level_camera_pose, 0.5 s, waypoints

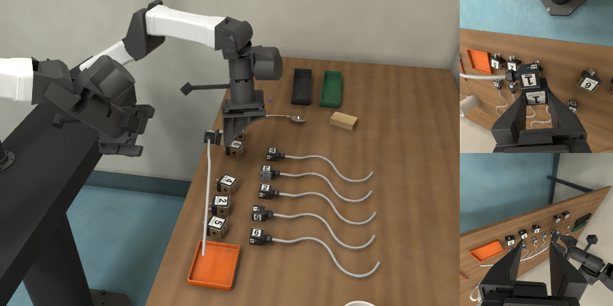R -213 605 820, 49 78 40, 23 -55 80, 52. L -15 686 942, 5 94 -34, -3 34 94, 40. Camera 1610, -1 61 79, 100 1 0
R447651455549578540523445580052 L496671486505594466497534594040

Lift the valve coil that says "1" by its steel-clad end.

R457651458568554549512425565052 L491665482510593465463536586030
